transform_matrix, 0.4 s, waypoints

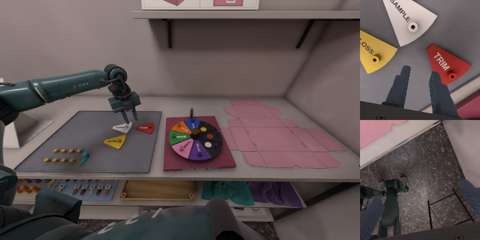R 353 -398 1052, 0 0 -100, 0 -100 0, 110. L 464 359 939, 0 -1 -100, 80 -60 0, 29. Base. Head 16 40. Camera 111 23 1298, 74 21 -64, 27 -96 0
right matrix: 1.000 -0.001 0.001 0.353 -0.001 -1.000 0.000 -0.398 0.001 0.000 -1.000 1.052; gripper: 0.110
left matrix: 0.601 0.799 -0.001 0.464 0.799 -0.601 -0.009 0.359 -0.008 0.004 -1.000 0.939; gripper: 0.029
base: 0.000 0.000 0.000
head: 0.275 0.698

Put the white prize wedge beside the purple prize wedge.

right matrix: 1.000 -0.001 0.000 0.353 -0.001 -1.000 0.000 -0.398 0.000 0.000 -1.000 1.052
left matrix: 0.385 0.923 -0.002 0.478 0.923 -0.385 0.002 0.418 0.001 -0.003 -1.000 0.913
